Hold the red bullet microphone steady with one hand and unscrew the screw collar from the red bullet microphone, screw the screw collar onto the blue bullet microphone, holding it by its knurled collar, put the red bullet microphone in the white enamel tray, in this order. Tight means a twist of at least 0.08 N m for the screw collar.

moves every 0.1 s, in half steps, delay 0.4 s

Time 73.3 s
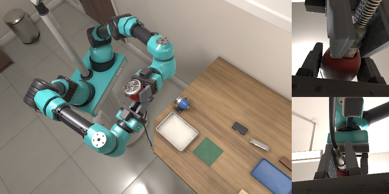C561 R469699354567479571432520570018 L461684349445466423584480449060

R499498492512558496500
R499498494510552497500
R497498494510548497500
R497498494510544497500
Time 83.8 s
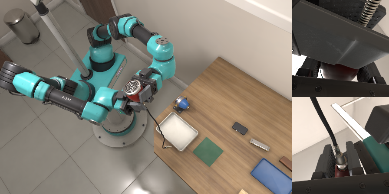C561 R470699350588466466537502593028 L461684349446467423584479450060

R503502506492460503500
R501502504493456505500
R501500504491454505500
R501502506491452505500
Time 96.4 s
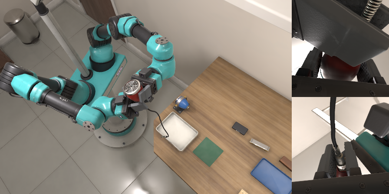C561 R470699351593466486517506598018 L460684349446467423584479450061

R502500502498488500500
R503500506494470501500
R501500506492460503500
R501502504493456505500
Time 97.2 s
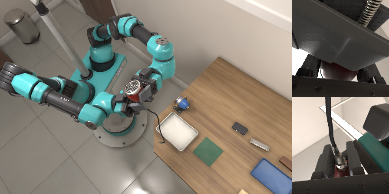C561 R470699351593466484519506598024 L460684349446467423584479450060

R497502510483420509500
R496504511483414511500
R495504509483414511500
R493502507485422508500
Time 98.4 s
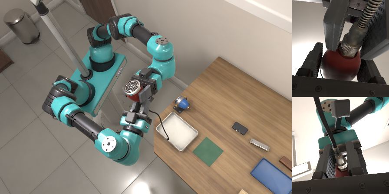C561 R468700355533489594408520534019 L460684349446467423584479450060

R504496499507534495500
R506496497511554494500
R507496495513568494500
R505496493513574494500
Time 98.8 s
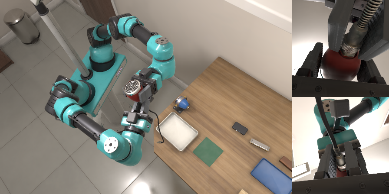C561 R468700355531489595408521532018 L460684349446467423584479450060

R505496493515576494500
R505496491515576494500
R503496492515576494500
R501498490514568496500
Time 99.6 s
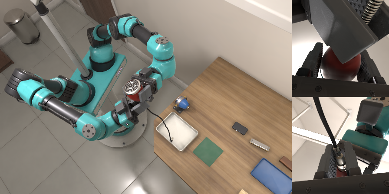C561 R470699352591470528475514596018 L460683349445467423584479450061

R499498494508538497500
R499498496506528497500
R500498498502516498500
R500498500
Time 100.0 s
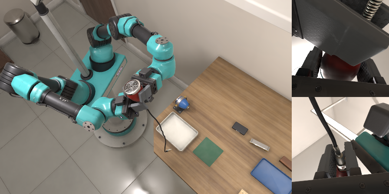C561 R470699351593466488515507599018 L460684349446467423584479450061

hold
R500498500500500500500
hold
R500498500500500500510
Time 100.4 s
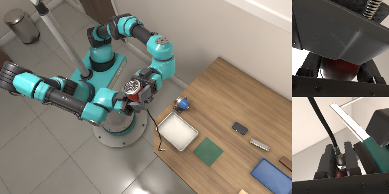C561 R470700350588466468535502594018 L460684349446467423584479450061

R500500500500500500506
hold
hold
R500500502500494500500
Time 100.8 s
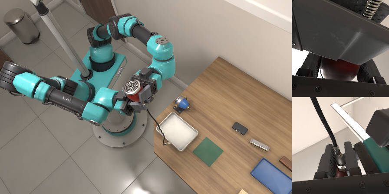C561 R470700350588466467536502593018 L460684349446467423584479450060

R501500504496476503500
R501500506492462503500
R501502504491456505500
R503502506491454505500
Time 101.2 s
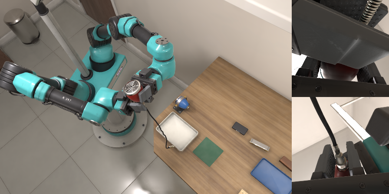C561 R470700350588465467536502593024 L460684349446467423584479450060

R501500506491454505500
R501502506491452505500
R499500508489438508500
R499502510485422508500
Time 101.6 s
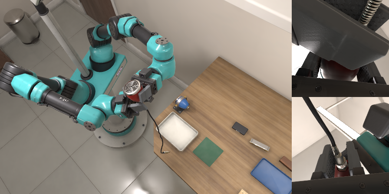C561 R470700351594466490513507599024 L460684349446467423584479450060

R496502511483416509500
R493504509483416511500
R493504507485420508500
R495504505487428506500
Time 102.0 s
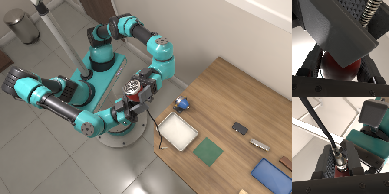C561 R470699352591470529474514595024 L460684349446467423584479450060

R495502505488442504500
R497500505492462503500
R497500505498480500500
hold
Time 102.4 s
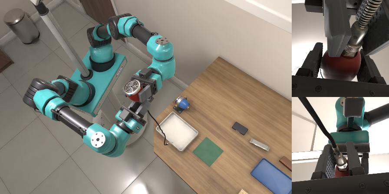C561 R469700354558483580423520560024 L460684349446467423584479450060

hold
hold
hold
R500500500500500500476
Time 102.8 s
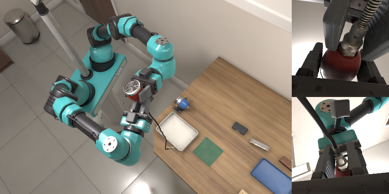C561 R468700355531490594408520533024 L460684349446467423584479450060

R502498500500502500500
R504498499504518497500
R504496497507538495500
R503496495511558494500
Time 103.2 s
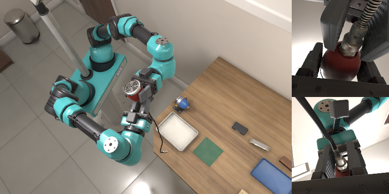C561 R468700355530489595408521532024 L460684349446467423584479450060

R507496495513570494500
R505496493515576492500
R505496491515576492500
R503496492515578494500
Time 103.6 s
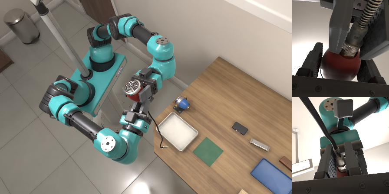C561 R468700355543486589413521545018 L460684349445466423584479450060

R503498492515576494500
R499498492514564496500
R499498492512554496500
R499498494509550495500
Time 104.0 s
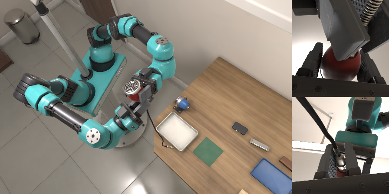C561 R470699353581474552451519585018 L460684349445467423584480449061

R499498494509548495500
R497498494510546497500
R497498494508538497500
R497498496504526497510
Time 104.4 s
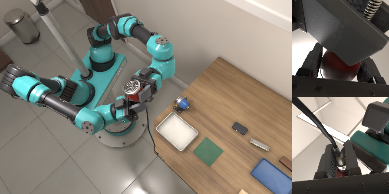C561 R470699351594467505498510599018 L460684349446467423584480449061

R498500498502514498506
hold
R502500502498488500500
R503498504494470503500
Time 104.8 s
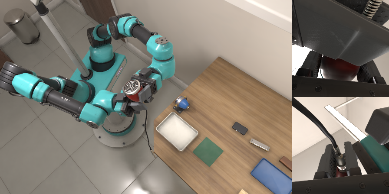C561 R470700350590466472531503595018 L460684349446467423584479450061

R501500506493458505500
R501502506491454505500
R501502506491452505500
R501502506491452505500
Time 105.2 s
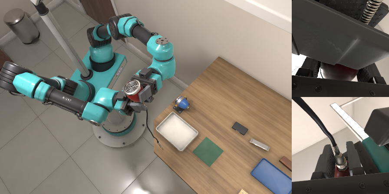C561 R470700350589465470533503594024 L460684349446467423584479450060

R499500506489448506500
R499502510487432508500
R497502510483418511500
R495504509483414511500
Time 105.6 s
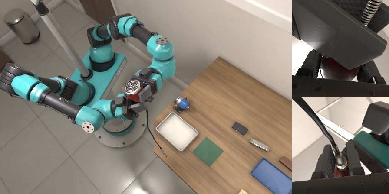C561 R470700351594467502501509600024 L460684349446467423584479450060

R493504509483416509500
R495504507485422506500
R495504505489432506500
R495502505492452503500
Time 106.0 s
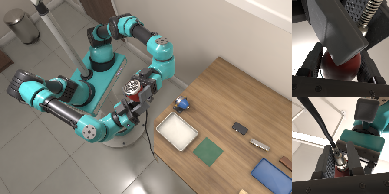C561 R470699353586473543461517590024 L460684349446467423584479450060

R497500505494470501476
R498498502498486500500
hold
hold
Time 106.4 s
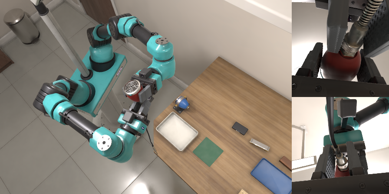C561 R468700354543487589413521545024 L460684349446467423584479450060

hold
R502498502504516497500
R504496499507536495500
R504494497511556494500
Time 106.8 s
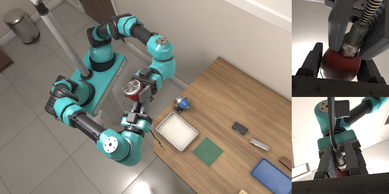C561 R468700355531490595408521532018 L460684349446467423584479450060

R507496495515570492500
R505496495515576492500
R505496493515576494500
R505496491515576494500
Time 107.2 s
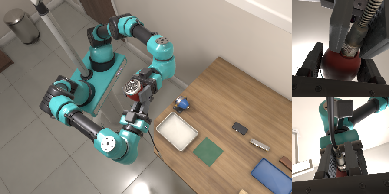C561 R468700355538487592411521540018 L460684349446467423584479450060

R503496490515576494500
R501498492514566496500
R499498492512556496500
R501498494510550497500
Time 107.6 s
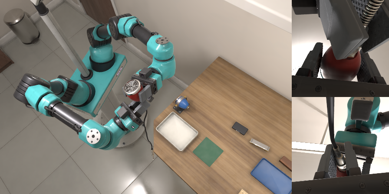C561 R470700353580474554450518584018 L460684349445467423584480449060

R499498494509548495500
R499498494509546495500
R499498494508538497500
R500498498504526497500
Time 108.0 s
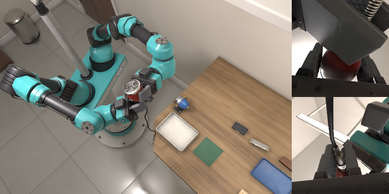C561 R470700351594467505498510599018 L460684349445467423584479450061

R498498498502514498500
hold
R500498500
R500498500500500500500
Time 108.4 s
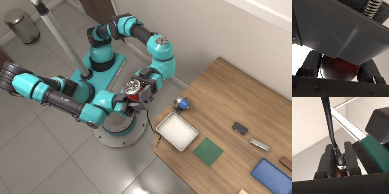C561 R470700350590466472531503595018 L460684349446467423584479450061

hold
hold
R500498502500500500510
R500498502500500500506
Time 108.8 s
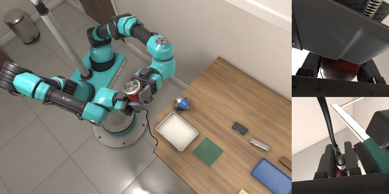C561 R470700350588465467536502593018 L460684349446467423584479450060

R500500500
hold
R500502502498492500500
R503502506494474501500
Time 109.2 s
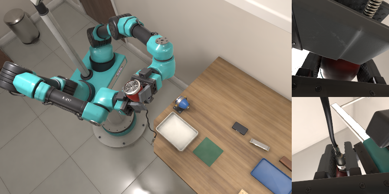C561 R470700350588466466537502593021 L460684349446467423584479450060

R503502506492460503500
R503502504493454505500
R501502504491454507500
R501502506491452507500
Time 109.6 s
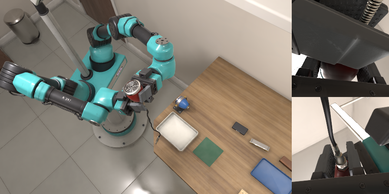C561 R470700350588465469534503594024 L460684349446467423584479450060

R499500506491450505500
R499500508487436506500
R497500510483420509500
R496504511483416511500
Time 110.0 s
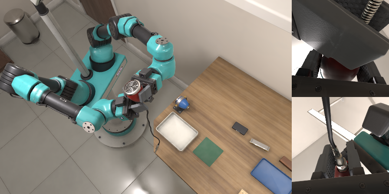C561 R470700351594467500503509600024 L460684349446467423584479450060

R493504509483416511500
R493504507485420508500
R495504507487428506500
R495502507490448503500
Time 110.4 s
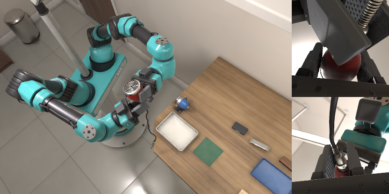C561 R470699353584473547456518588024 L460684349446467423584479450060

R497500505494468501500
R496498503498484500500
R500500500500494500500
hold
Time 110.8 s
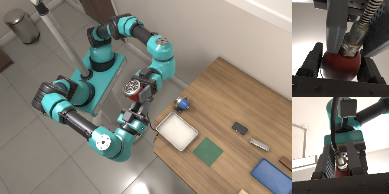C561 R468700354545487589414521546024 L460684349446467423584479450060

hold
hold
R500500500500500500476
hold
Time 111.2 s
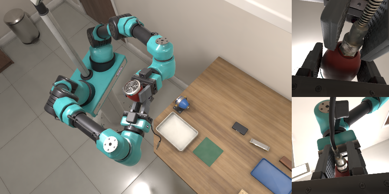C561 R468700355531490595408521532024 L460684349446467423584479450060

hold
hold
R500500500502500500500
R502498500504514497500
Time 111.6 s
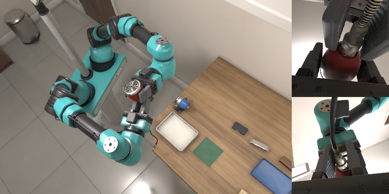C561 R468700355531490595408521532020 L460684349446467423584479450060

R504498499507534495500
R506496497511554494500
R507496495513568494500
R505496493513576494500
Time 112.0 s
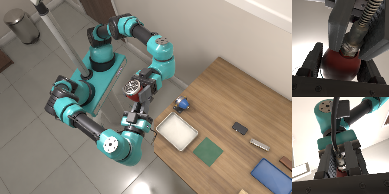C561 R468700355531489595408521532018 L460684349446467423584479450060

R505498491515578494500
R505498491515576494500
R503498492515576494500
R501498492513568494500
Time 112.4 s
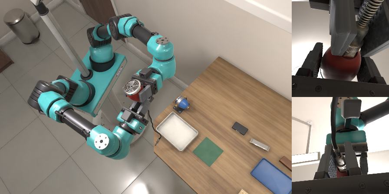C561 R469700354561480576426521564018 L461684349445466423584480449060

R499500492512558496500
R499500494510550497500
R499498494509546495500
R499498494509546495500
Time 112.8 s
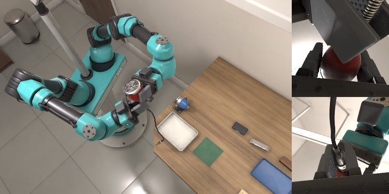C561 R470700352591470528475515596018 L460684349445467423584479449061

R499500494508540497500
R499500496506526499500
R498500498504514499510
R498498500502506498506
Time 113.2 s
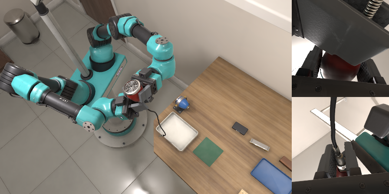C561 R470700351593466488515507599018 L460684349446467423584479450061

hold
R502500500500500500500
R502500502498492502500
R503500506494474503500
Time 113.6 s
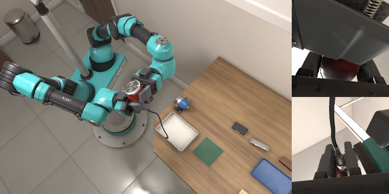C561 R470700350588466467536502593020 L460684349446467423584479450060

R501502506492460503500
R501502504491454505500
R501500504491452505500
R501502506491452505500
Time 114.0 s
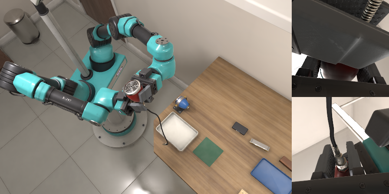C561 R470700350589466469534502594024 L460684349446467423584479450060

R501502506491450505500
R499500510487436508500
R497500510483420509500
R495504509483414511500
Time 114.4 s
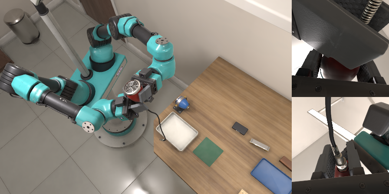C561 R470700351594467501503509600024 L460684349446467423584479450060

R493506509483416511500
R493502509485420508500
R493502507487430506500
R495502505490448503500
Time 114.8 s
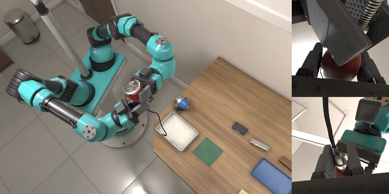C561 R470699353584473547456518588024 L460684349446467423584479450060

R497502505494468501476
R498500502498482500500
hold
hold
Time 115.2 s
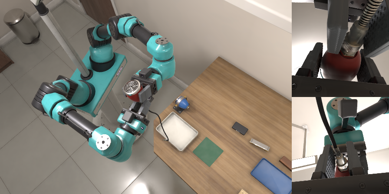C561 R468700354545487588414520547024 L460684349446467423584479450060

hold
R502498500504514497500
R504496499507532495500
R504494497511552494500
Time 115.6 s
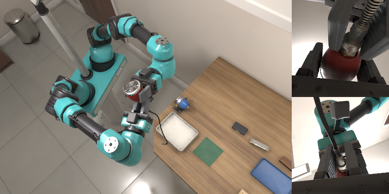C561 R468701355530490595407520532018 L460684349446467423584479450060

R507496495513566492500
R505496493515574492500
R505498493515578494500
R503496492515578494500
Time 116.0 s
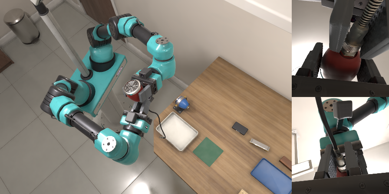C561 R468700355541487590412521543018 L460684349445467423584479450060

R503496492515576494500
R503498490513568494500
R499498492512560496500
R499498492512554496500
